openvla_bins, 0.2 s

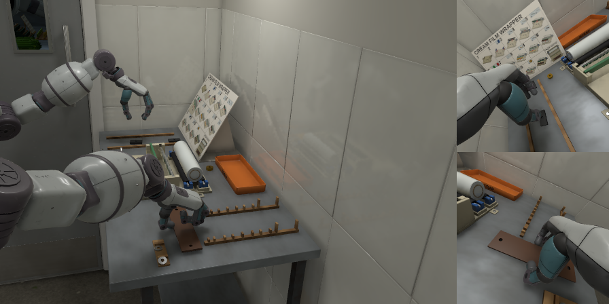R -131 215 1184, -11 82 56, 95 -8 29, 29, tips 24 24 136, 24 92 136, 9 55 83. L -379 -153 1694, -6 92 38, -96 6 -29, 40, tips 22 -28 153, 34 -88 154, 9 -88 154. Base. Camera 1476, 5 -92 -39

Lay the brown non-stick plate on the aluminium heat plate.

129 119 124 128 128 128 31 128 129 127 129 127 127 128 128 127 128 128 128 128 128 128 85 128 128 128 128 128 128 128 128 128 128 128 128
